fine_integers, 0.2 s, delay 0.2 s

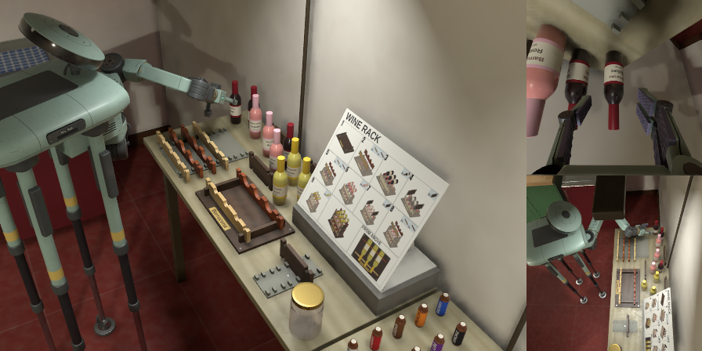R 765 -38 151, 79 22 -58, -27 96 0, 73. Base. Camera -630 -1403 1238, 61 51 -60, 65 -76 1
76488,-3751,15077,-2934,21696,1571,7260,0,0,0

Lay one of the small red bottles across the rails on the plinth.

80809,-2664,11871,-2890,21666,1448,7262,2,1,0
